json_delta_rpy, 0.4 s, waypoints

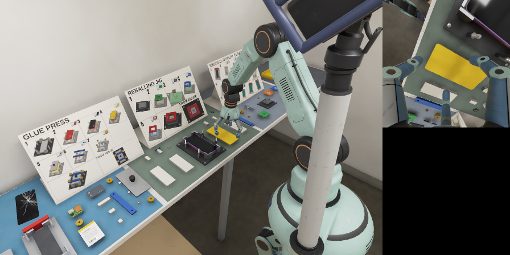R 412 -198 58, 0 0 -100, 99 -12 0, 101, tips 0 -59 147, 51 29 147, -51 29 147. Base. Camera -95 710 839, 51 -62 -59, -78 -63 -1

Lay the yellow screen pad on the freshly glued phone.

{"arm": {"position": {"x": -0.6, "y": 0.9, "z": -37.2}, "rotation": {"roll": 0.0, "pitch": 0.0, "yaw": -0.5}, "thumb": {"thumb_x": 0.0, "thumb_y": -0.9, "thumb_z": -0.1}, "index": {"index_x": 0.2, "index_y": 0.0, "index_z": -0.1}, "middle": {"middle_x": 0.3, "middle_y": -0.2, "middle_z": 0.0}}, "base": {"forward": -0.1, "left": 0.1, "turn_left": 0.0}}
